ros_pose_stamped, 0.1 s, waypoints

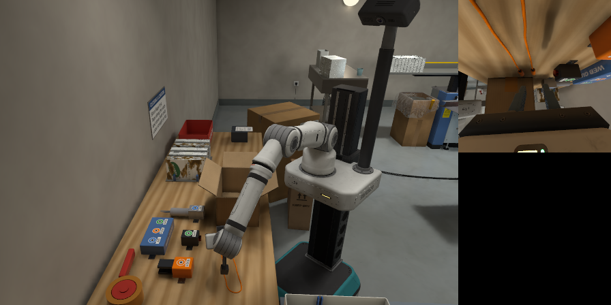R 632 -41 80, -46 -67 -58, 82 -57 1, 35. Base. Camera 1218 620 841, -63 -65 -43, -72 70 -1
pose: {position: {x: 0.6325, y: -0.0415, z: 0.0803}, orientation: {x: 0.788, y: 0.412, z: -0.404, w: 0.216}}
gripper: {position: 0.0345}
base: {forward: 0.0000, left: 0.0000, turn_left: 0.000}

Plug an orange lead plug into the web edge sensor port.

pose: {position: {x: 0.6255, y: -0.0487, z: 0.0753}, orientation: {x: 0.788, y: 0.413, z: -0.403, w: 0.216}}
gripper: {position: 0.0255}
base: {forward: -0.0002, left: 0.0000, turn_left: 0.000}
